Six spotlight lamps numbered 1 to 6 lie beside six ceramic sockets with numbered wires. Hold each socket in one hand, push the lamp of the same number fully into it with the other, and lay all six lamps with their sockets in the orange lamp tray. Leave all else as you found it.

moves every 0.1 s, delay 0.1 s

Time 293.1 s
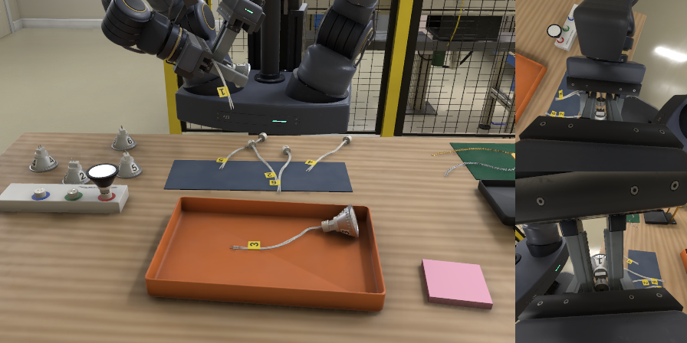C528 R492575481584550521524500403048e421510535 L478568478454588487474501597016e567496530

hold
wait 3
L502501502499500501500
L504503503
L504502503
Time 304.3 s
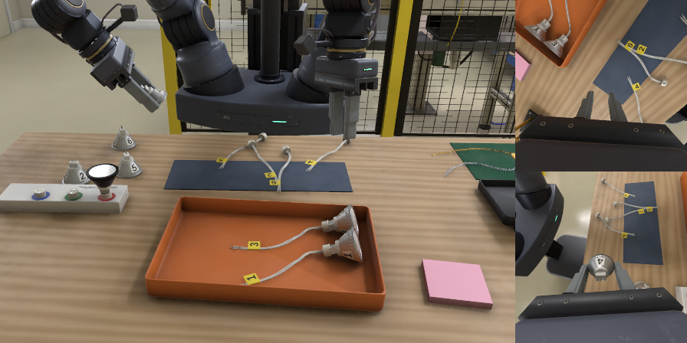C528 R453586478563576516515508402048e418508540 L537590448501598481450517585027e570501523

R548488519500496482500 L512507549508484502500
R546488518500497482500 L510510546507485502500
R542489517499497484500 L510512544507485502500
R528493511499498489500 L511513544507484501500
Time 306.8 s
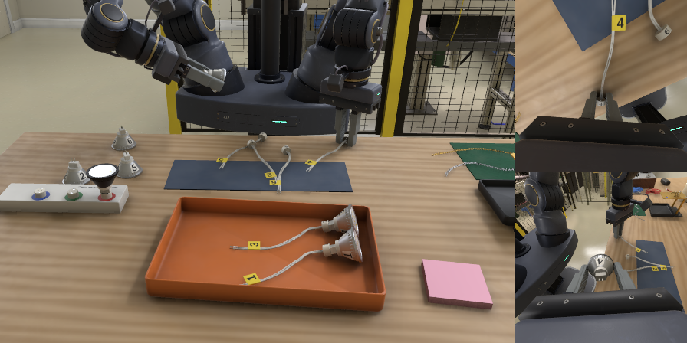C528 R480580489584550521525499403048e417509541 L545611484500600500418500557017e574497532

hold
L499491500499501501500
L497475500499502501500
L491460498499505504500
L482451495498510507500
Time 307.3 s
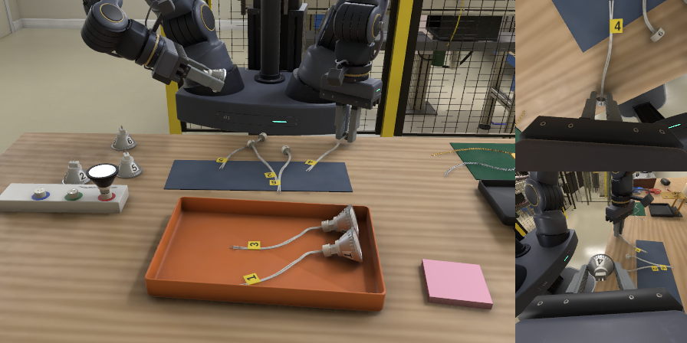C528 R481580488584550521525500403048e417509541 L545607484499600499419500558016e575496535

L474451493497514509500
L468452492496515510500
L464458491495515510500
L460464489494515510500
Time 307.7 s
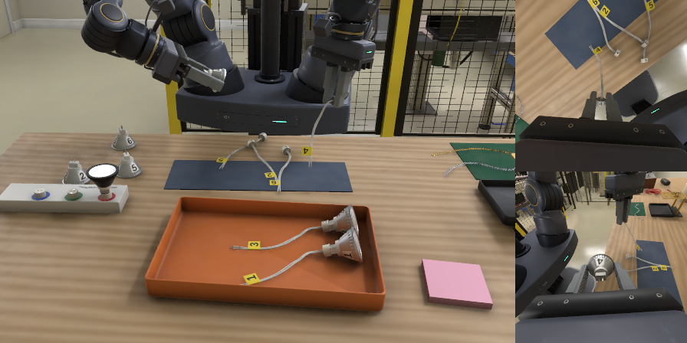C528 R481580489584550521525499403048e417509541 L535587481487599496431494572016e578494544

R502499501 L455469487494515510500
R506499503 L453473486494514510500
R510499504 L451475486493513510500
R511499504 L450475487492513510500
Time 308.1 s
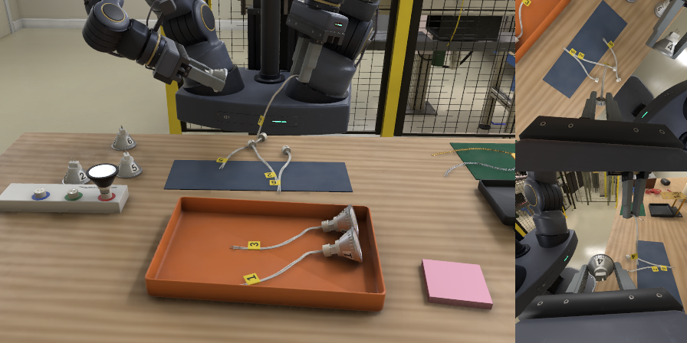C528 R482580489584550521525500403048e417509541 L516573475472596493449492586016e576494541

R511499503 L451476488492513509500
R510499502 L455478490492512508500
R510499498 L460481495493510507500
R509500493 L467486503494508506500
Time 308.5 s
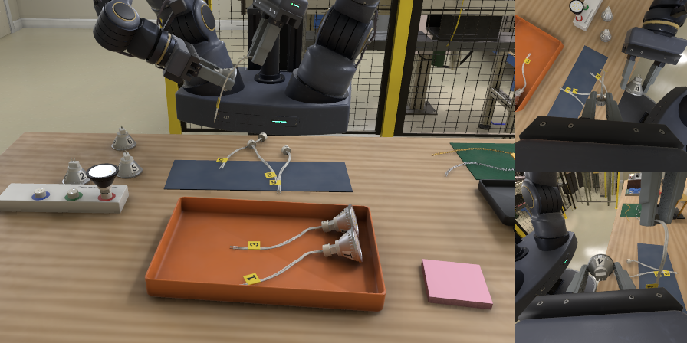C528 R486580490584550521525500403048e418508541 L496563470459590489467496594016e572495534

R508500488500500499500 L476494512496505504500
R507499484e500510486 L483500519
R506497485 L489504520
R505496488 L491506517
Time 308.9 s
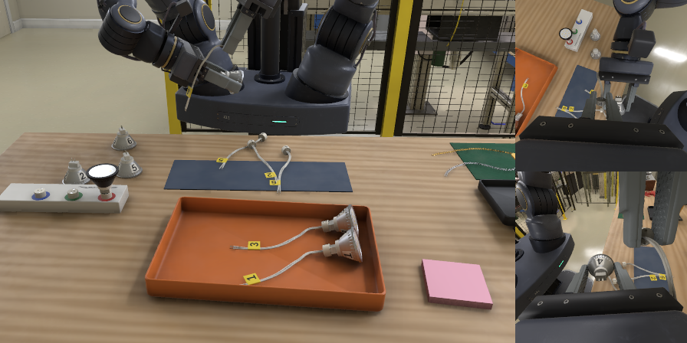C528 R490580485584549522525500403048e419511536 L485560474452587487475500597016e570495533

R505494493 L493509511
R504492497 L493511505
R504491501 L493512501
R504490502 L494511499
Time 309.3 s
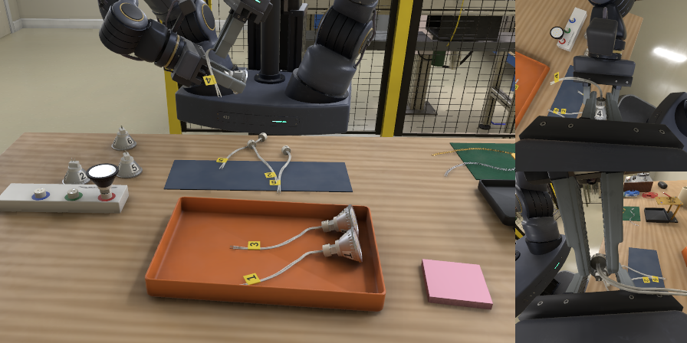C528 R491578481584549521525499403048e420512534 L481564478452587487475500597016e569495534

R504492502 L496509499
R502496502 L498504500
hold
R500499501 L500499501
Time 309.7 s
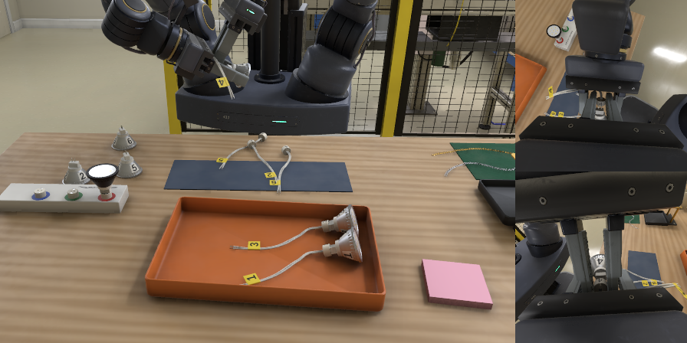C528 R493575481584549521525499403048e421510535 L479568478453587487475500597016e567496531

hold
hold
hold
hold
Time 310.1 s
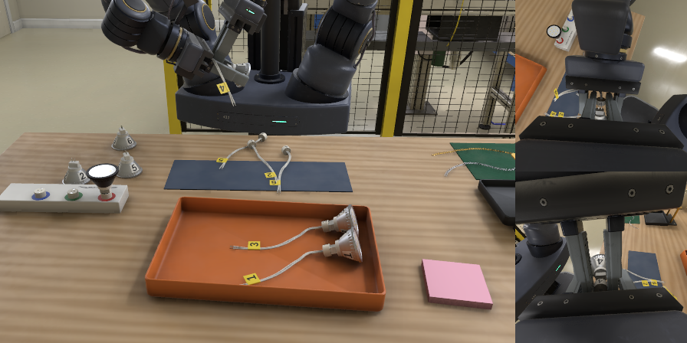C528 R493575481584549521525499403048e421510535 L479568478452587487475500597016e567496531

hold
hold
hold
hold
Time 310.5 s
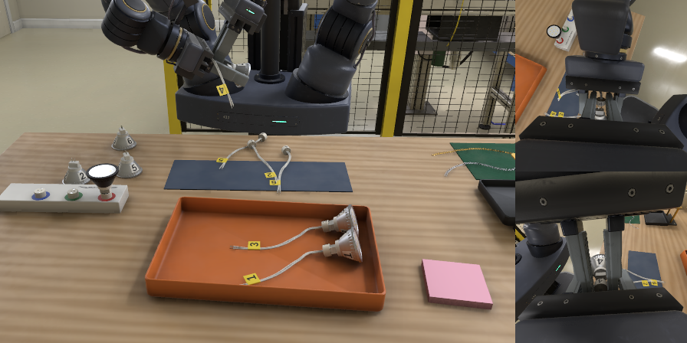C528 R493575481584549521525499403048e421510535 L479568478452587487475500597016e567496531

hold
hold
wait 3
L502501501
L504502502
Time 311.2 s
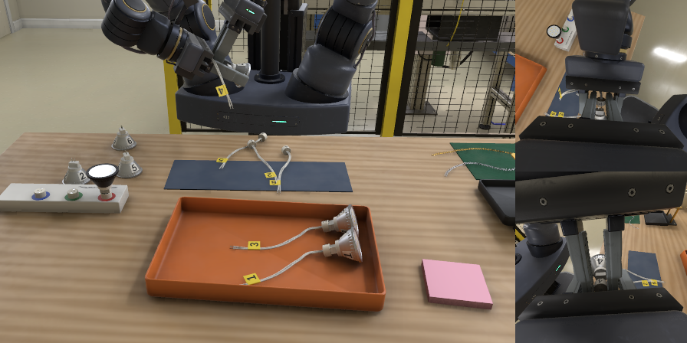C528 R493575481584549521525499403048e421510535 L479568478452587487475500597016e567496531

L504501502
L503500502
L503501501
L503501501
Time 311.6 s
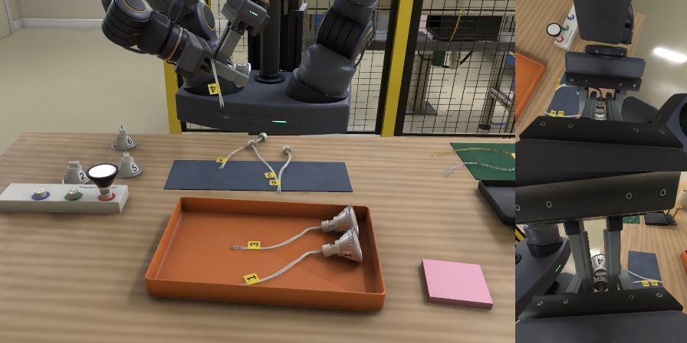C528 R493575481584549521525499403048e421510535 L480569478452587487475500597016e568495532

hold
hold
hold
L504502503498504499500
